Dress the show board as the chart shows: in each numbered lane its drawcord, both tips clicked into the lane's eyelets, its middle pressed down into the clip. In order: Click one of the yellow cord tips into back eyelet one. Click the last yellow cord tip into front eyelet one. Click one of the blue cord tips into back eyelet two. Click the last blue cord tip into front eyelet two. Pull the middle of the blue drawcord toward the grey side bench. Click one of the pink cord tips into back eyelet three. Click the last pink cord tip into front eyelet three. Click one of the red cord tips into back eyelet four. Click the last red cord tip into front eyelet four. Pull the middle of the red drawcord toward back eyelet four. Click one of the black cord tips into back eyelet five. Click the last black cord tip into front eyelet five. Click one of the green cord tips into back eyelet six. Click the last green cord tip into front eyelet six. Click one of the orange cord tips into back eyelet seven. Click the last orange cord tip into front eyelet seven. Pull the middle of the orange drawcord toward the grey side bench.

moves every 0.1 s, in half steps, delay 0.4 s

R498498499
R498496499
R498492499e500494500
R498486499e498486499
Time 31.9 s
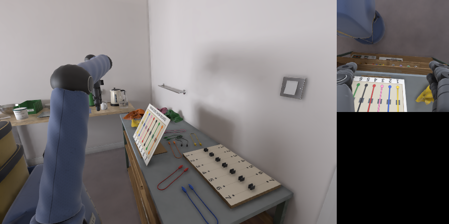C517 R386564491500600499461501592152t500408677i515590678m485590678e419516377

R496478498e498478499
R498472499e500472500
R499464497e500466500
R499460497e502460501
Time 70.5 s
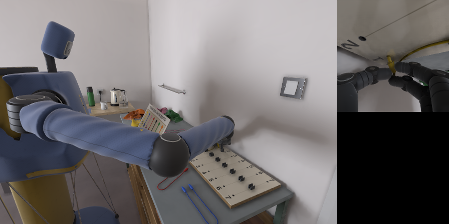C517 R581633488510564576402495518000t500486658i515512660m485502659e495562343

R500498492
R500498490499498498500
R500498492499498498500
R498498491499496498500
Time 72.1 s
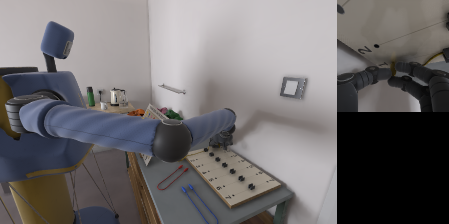C517 R582634482509576564401500514000t500486658i515513661m485501657e497553346

hold
hold
R495504503
R496496501
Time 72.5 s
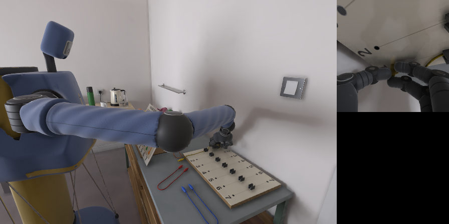C517 R582635482508580559401500513000t500486658i515512660m485500655e499548351

R493494503
R491496504
R490502506t500503499
R490510506i500499500
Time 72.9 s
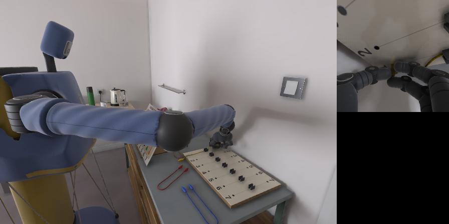C517 R582635482508581559401500513000t500485658i515511660m485500656e499548352

R492514506
R492518506
hold
R495518505
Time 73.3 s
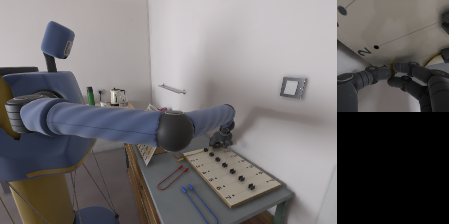C517 R581635482508581559401500514000t500485659i515510659m485500657e499547352

hold
R495516505
R495516505
hold
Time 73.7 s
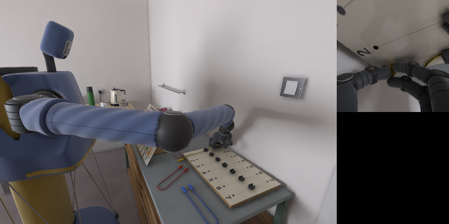C517 R581635482508581559401500514000t500485659i515510659m485500656e499548352

hold
R495512505t500501499i500503501m500507504
R495506505t500496500i500508502m500515505
R495500505t500492500i500511502m500521505
R493492504i500509501m500521506
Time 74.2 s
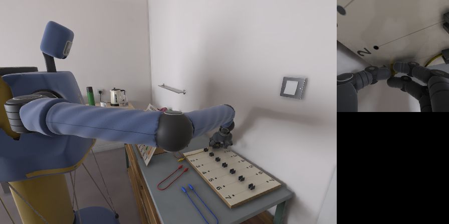C517 R581635482508581559401500513000t500485659i515510659m485499656e499548352

R495474503i500507500m500518503
R496454501m500507501
R492436500498502500500i500501500m500501500
R484428496496506501500
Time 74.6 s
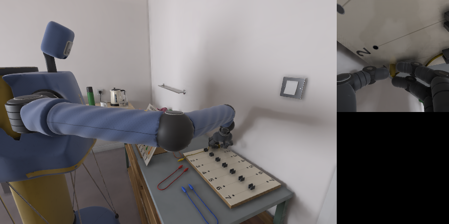C517 R581636482508581558401500513013t500480659i515517659m485513659e499548352

R467434490491512502500
R449450482487518503500m500499500
R434466476483522504500e489460477
R421480471478528507500
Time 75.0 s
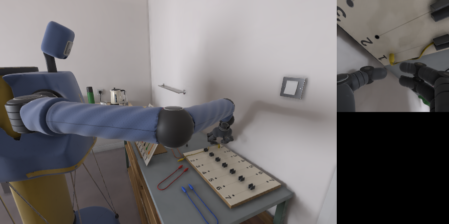C517 R580626482509581558401500515023t500477659i515522660m485523660e499544351

R403490467473534510500
R388492459470540513500
R382492453469544517500e499458512
R380492453469544519500e501448523
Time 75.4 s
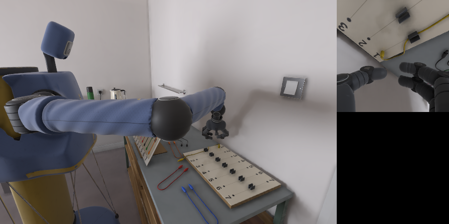C517 R570617477514587548404500529022t500477659i515522660m485522660e497536345

R385492456470542522500e498422533
R393494458474540523500e491396539
R408498464478534522500e487398538
R421508469483530521500e488418534
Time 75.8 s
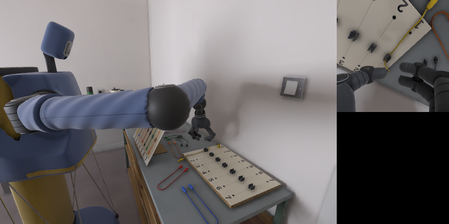C517 R547616467517595526417500556022t500477659i515522660m485522660e495528343

R440526475488524518500e492440535
R455542483490518514500e496456534
R472546489494510509500e502486525
R486536497497504505500e507508514
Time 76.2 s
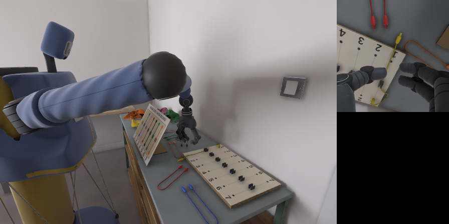C517 R526616458508599507435500576022t500477659i515522660m485522660e493509349

R494520499
hold
hold
hold
